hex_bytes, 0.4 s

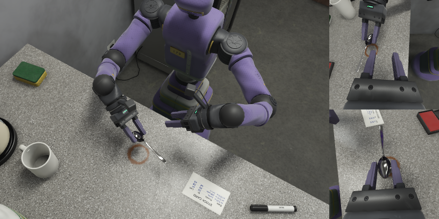R -37 797 366, 56 53 -63, -68 -14 -72, 28. L 65 743 393, -82 54 20, 42 33 84, 34. Camera 1786, 5 87 50, 100 -6 0

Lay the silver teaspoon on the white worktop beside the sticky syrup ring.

7D48D1B126997A1A8EA1180980B7FD800800800809
